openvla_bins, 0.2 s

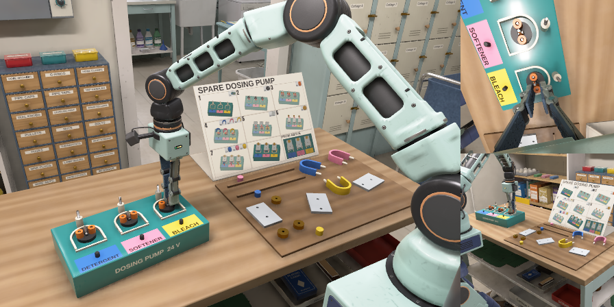R -147 102 952, -3 89 46, -58 -39 72, 14. Base. Camera 635, 3 -88 -46

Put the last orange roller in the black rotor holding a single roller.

128 130 129 128 128 128 0 128 128 128
